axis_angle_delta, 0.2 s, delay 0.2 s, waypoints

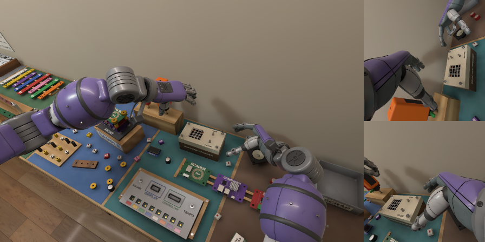R 596 -129 92, -8 80 -59, 100 10 0, 92, tips 15 -7 124, 24 100 126, 6 100 126, -10 40 66. L 586 64 178, 38 15 -91, -67 72 -16, 94, tips 14 8 124, 21 -101 125, 4 -101 126, -13 -101 122. Base. Camera 182 -197 630, 58 36 -74, 45 -89 -7

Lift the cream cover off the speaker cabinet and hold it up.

right position: 0.0 0.0 0.0; rotation: 0.35 0.29 0.89 0.1; gripper: 9.3; thumb: 0.0 0.0 0.0; index: 0.0 0.1 0.0; middle: 0.0 0.0 0.0; ring: 0.0 0.1 -0.1
left position: 0.1 -2.9 -1.9; rotation: -0.34 0.34 0.88 17.4; gripper: 9.3; thumb: 0.0 0.0 0.0; middle: 0.0 0.0 0.0; ring: 0.0 0.0 0.0
base: 0.0 0.0 0.0
